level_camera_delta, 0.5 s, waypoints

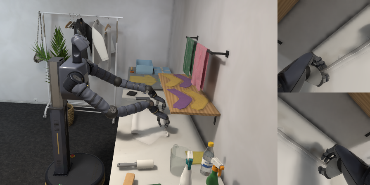R 249 883 1656, 11 99 0, 99 -11 0, 21, tips 16 28 124, 21 65 125, 4 64 125, -12 63 122, -27 65 109. L 258 884 1958, 11 99 0, -99 11 0, 21, tips 15 -27 124, 21 -62 126, 4 -64 125, -13 -63 122, -27 -65 109. Base. Camera 1042, 2 35 94, 100 -6 0

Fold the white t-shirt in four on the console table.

R495518500500500505484t501513496i500492498m500495499r500500500l500500500 L497517499500500504491t500495500i500501500m500504499r500500500l500500500
